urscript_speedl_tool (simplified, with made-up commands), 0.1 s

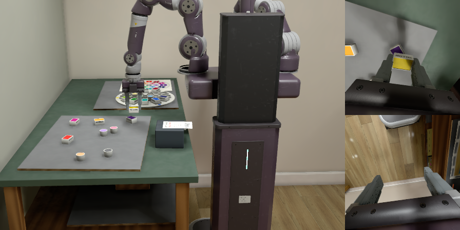R 294 560 2069, 0 100 0, -100 0 -4, 94. L -172 560 1756, -1 100 -1, 100 1 7, 42. Base. Camera 637, 0 32 95, 100 0 0

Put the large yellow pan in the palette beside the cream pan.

right: speedl(in_tool([0.000, 0.000, 0.000, 0.00, 0.00, 0.00]), a=5)
right: rq_move(0)
left: speedl(in_tool([0.234, -0.042, 0.000, 0.00, 0.00, 0.00]), a=5)
left: rq_move(154)
set_base([0.000, 0.000, 0.00])
